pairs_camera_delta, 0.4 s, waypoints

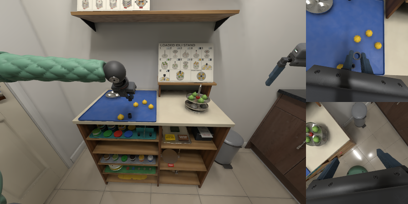R 469 -58 340, 16 67 72, 88 23 -42, 110. L -138 -31 603, 8 43 90, 99 8 -13, 22. Base. Camera 398, 0 -87 -49

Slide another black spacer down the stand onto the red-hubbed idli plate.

R: position x=+1 y=+1 z=+0 rotation rx=+0.1 ry=+0.0 rz=+0.0 | L: position x=+148 y=-40 z=+5 rotation rx=+0.2 ry=-0.3 rz=-0.5 grip=-22 | base forward=+0 left=+0 turn_left=+0.0
